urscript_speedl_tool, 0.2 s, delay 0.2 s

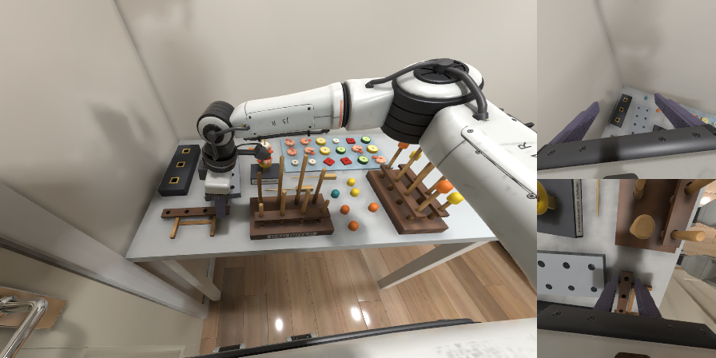R -130 421 282, -17 99 -1, 6 0 -100, 37. L -216 -23 441, -30 82 49, 85 0 52, 128. Camera 460, 0 74 68, 100 0 0

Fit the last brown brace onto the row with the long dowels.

speedl(in_tool([0.004, 0.000, 0.011, 0.00, 0.00, 0.00]), a=5) # right
rq_move(181) # right
speedl(in_tool([0.000, 0.000, 0.000, 0.00, 0.00, 0.00]), a=5) # left
rq_move(0) # left
